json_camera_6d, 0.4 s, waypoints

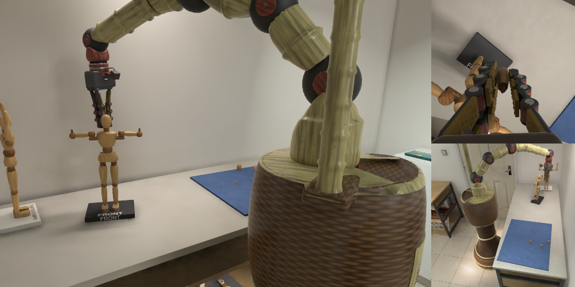R -391 -76 1148, 3 97 25, 53 -23 82, 16. Base. Camera 1341, 3 -97 -24
{"arm": {"position": [-0.391, -0.076, 1.148], "rotation": [-0.850, -0.107, 0.516, 0.526, -0.228, 0.819], "gripper": 0.016}, "base": [0.000, 0.000, 0.000]}

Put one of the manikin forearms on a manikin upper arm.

{"arm": {"position": [-0.443, -0.100, 1.063], "rotation": [-0.931, -0.059, 0.359, 0.362, -0.257, 0.896], "gripper": 0.000}, "base": [0.000, 0.000, 0.000]}
